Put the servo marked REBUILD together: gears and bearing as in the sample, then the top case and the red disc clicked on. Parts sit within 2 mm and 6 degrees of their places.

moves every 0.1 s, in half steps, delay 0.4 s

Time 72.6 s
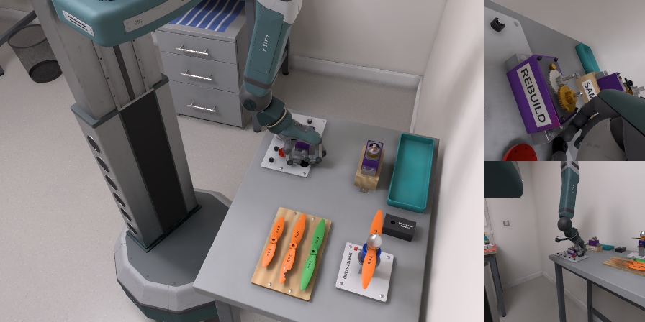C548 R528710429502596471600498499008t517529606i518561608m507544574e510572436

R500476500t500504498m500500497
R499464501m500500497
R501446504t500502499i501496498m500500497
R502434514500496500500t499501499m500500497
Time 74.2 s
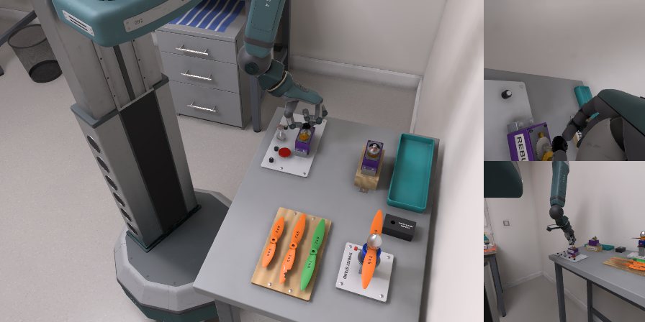C548 R530694446507596472599498516008t518530606i518562608m507544566e511555450

R500506500
R500506500
R500506500
R501506499
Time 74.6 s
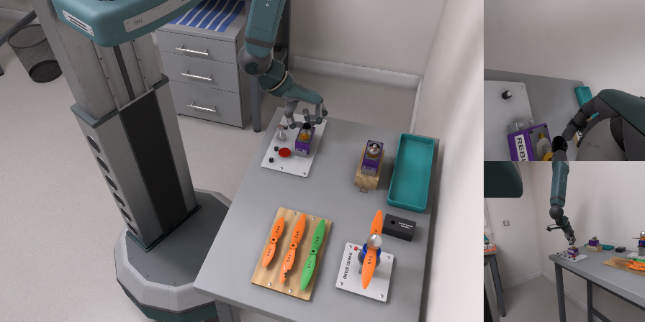C548 R530694446507596472599498516008t518530606i518562608m507544566e511556450

hold
hold
hold
R500504500
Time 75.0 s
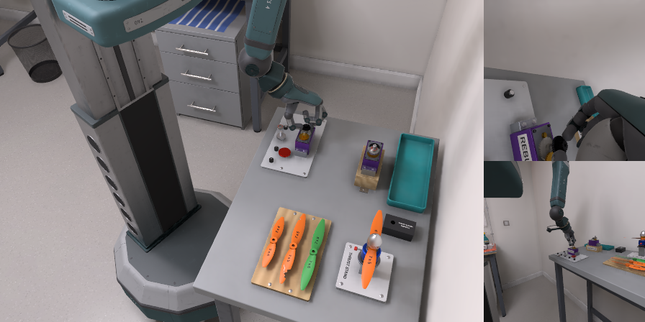C548 R530695446507596472599498516008t518530606i518562608m507544566e511557450

R500510500
R500512500
R500512500
hold
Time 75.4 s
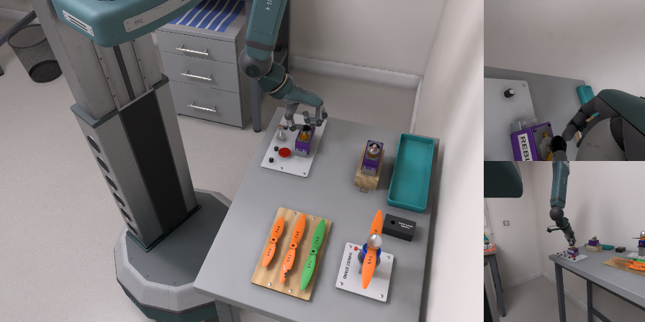C548 R530695446507596472599498516008t517530607i518562608m507544566e511557450

hold
hold
R500500500t500501499i500499499
Rt501500500i500499500
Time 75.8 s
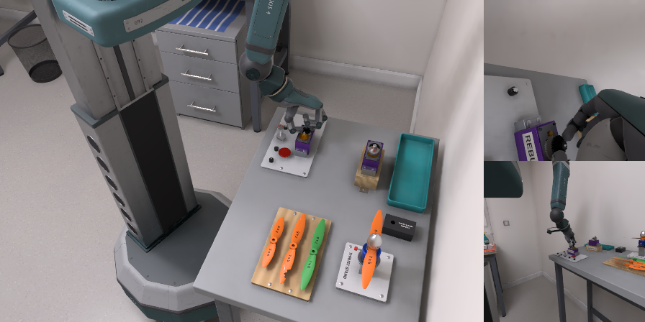C548 R531698446507596472599498516008t517530607i518562608m507544566e512560450

Rt500498500i500502500
Rt500495500i500504500
Rt499496500i499505500
Rm500499504
Rm500499505
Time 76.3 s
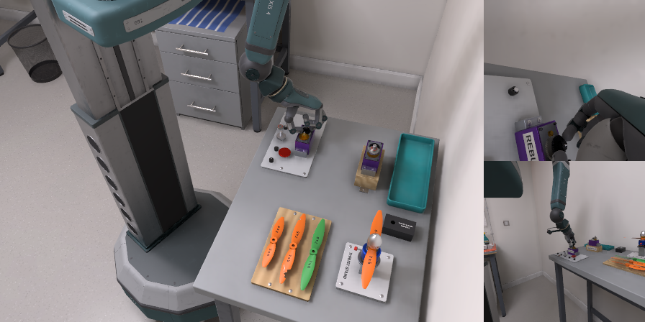C548 R530698446507596472599498516008t517530607i518562608m507544566e512560450

Rt500501500m500500506
Rm500500504
hold
R499492501m500500502
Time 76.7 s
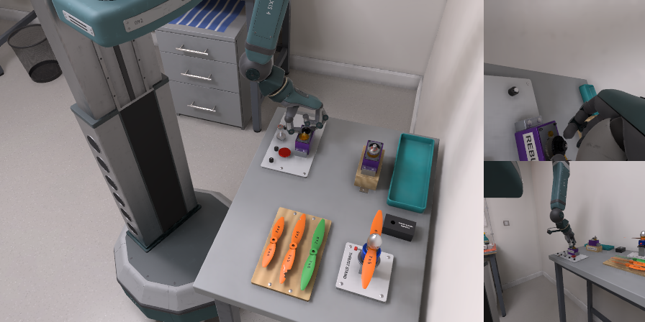C548 R531698446507596472599498516014t517526607i517567608m507544568e512560450

R496480501
R486476505
R471482510500498497500
R457490518
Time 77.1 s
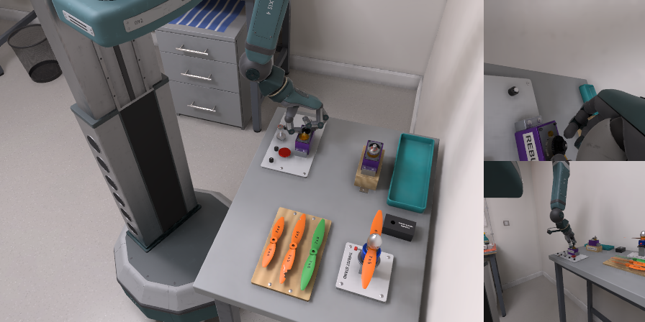C548 R531698446507596472599498516013t517527607i517567608m507543573e512560450

R444500521499496496500
R444510521499496496500
R454522518499496496500
R473530511499498496500
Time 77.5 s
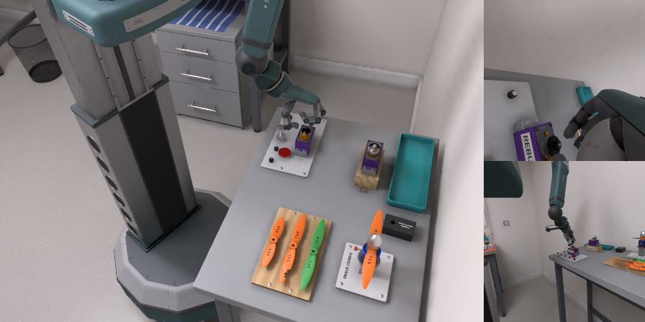C548 R528694447507596472599497516013t517527607i517567608m507544574e511556451

R487534506
R494528503
hold
hold
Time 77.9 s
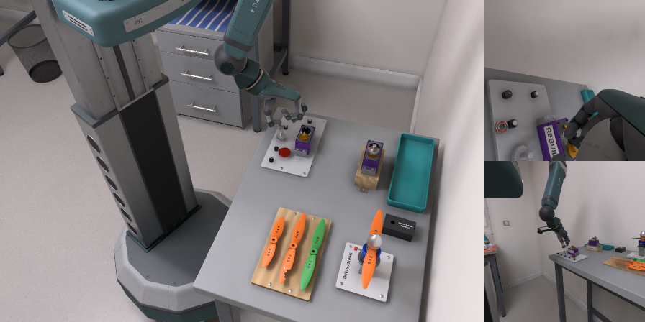C548 R517695451511595471598494519013t517527607i517567608m507544574e513563452

hold
R500510500t501502499i501498499
R500518500t501510496i501491496m500500498
R499520499t501503499i501497499m499500500
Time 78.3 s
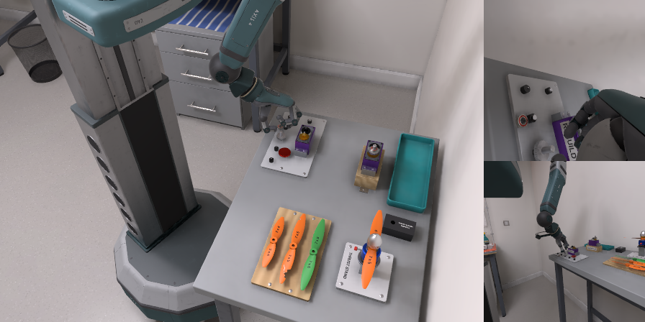C548 R515701452512595471598493519013t517527607i517567608m507544574e514570453

R499518499t501511496i502490496m500500498
R500514500t500499501i500499501m500500501
R500512500t501506498i501492498m500500498
Rt500495503i499505503m500500501
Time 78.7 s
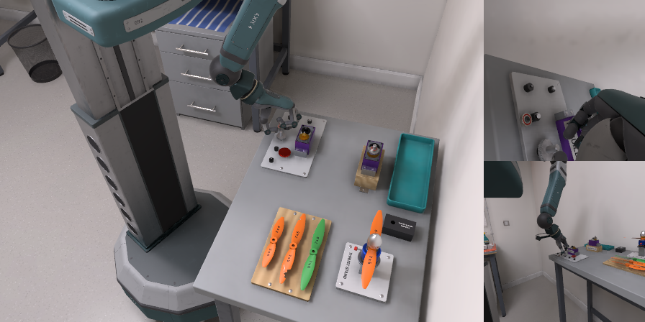C548 R515704452512595471598493519004t518533604i518561605m506544573e514572453

R500502500m500500501
Rt499494503i498507503
Ri499503501
Rt499504500i500496500
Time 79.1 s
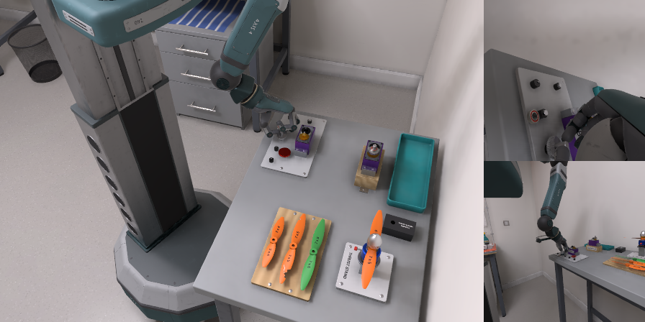C548 R515706452512595471598493519000t518536604i519557605m506544572e514575452

Rt500505500
hold
Ri500495500
Rt500501500
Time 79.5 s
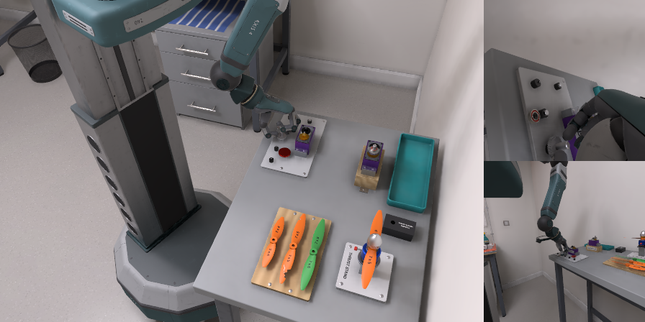C548 R515706452512595471598493519008t518531607i518563608m506543574e514575452

Rt500501500i501495501
Rt500498499i500500499
Rt500500498i500498498m500500499
Rt501503497i501497497m500500497
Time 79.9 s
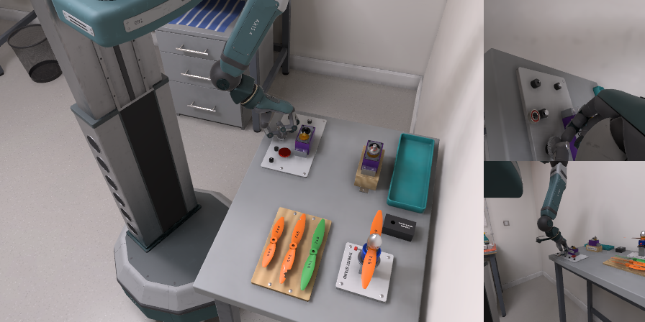C548 R515706452512595471598493519000t518536607i518558608m506543574e514575452

Ri501496498
Rt501505498i501495498m500500497
R500494500m500500497
R500486500m500500497
